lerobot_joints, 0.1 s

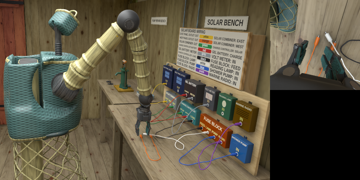R joints 148 21 -3 132 141 17 123, 531 -300 58, 1 9 -100, 99 -16 0, 54. Torso joints 653. Base. Camera -94 -1675 726, 36 90 -26, 93 -36 5
{"j1.pos": 147.6, "j2.pos": 20.8, "j3.pos": -3.0, "j4.pos": 132.4, "j5.pos": 141.2, "j6.pos": 16.8, "j7.pos": 123.1, "grip.pos": 48, "t1.pos": 653.2, "forward.pos": 0.0, "left.pos": 0.0, "turn_left.pos": 0.0}

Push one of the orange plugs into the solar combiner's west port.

{"j1.pos": 147.3, "j2.pos": 20.4, "j3.pos": -3.5, "j4.pos": 132.6, "j5.pos": 142.5, "j6.pos": 15.5, "j7.pos": 123.3, "grip.pos": 48, "t1.pos": 653.6, "forward.pos": 0.1, "left.pos": 0.0, "turn_left.pos": 0.0}
